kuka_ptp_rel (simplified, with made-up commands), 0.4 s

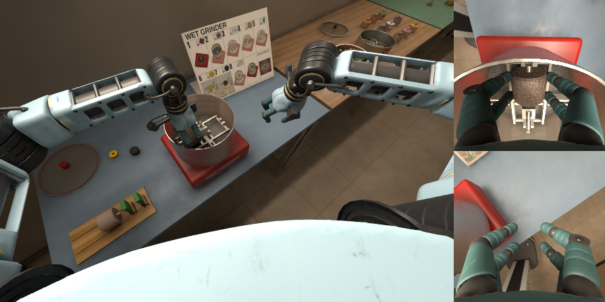R joints 92 68 -95 127 -107 78 -20, 449 -237 205, 30 0 -95, -16 -99 -5, 34, tips 18 -25 131, 19 25 131, -19 25 131, -19 -25 131. L joints 79 26 -86 98 -100 90 97, 453 53 159, 0 0 -100, 90 44 0, 49, tips 19 32 130, 19 -34 131, -19 -33 131, -19 32 131. Torso joints 804. Base. Camera 119 -13 626, 47 -9 -88, -19 -98 0

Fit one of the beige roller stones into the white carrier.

R: GRIP(34.5)
L: PTP_REL {A1 -0.56, A2 0.01, A3 -1.05, A4 0.72, A5 -2.01, A6 -0.90, A7 0.68}
L: GRIP(34.8)
